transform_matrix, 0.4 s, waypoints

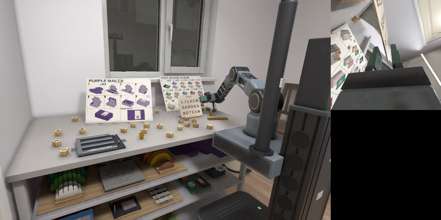R 582 -46 859, 1 100 -1, -91 1 41, 26. Base. Camera -448 830 1119, 84 -47 -26, -48 -88 3
matrix: -0.413 -0.911 0.008 0.582 -0.002 0.009 1.000 -0.046 -0.911 0.413 -0.005 0.859; gripper: 0.026
base: 0.000 0.000 0.000

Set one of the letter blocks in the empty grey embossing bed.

matrix: -0.417 -0.909 0.008 0.583 -0.007 0.012 1.000 -0.051 -0.909 0.417 -0.011 0.882
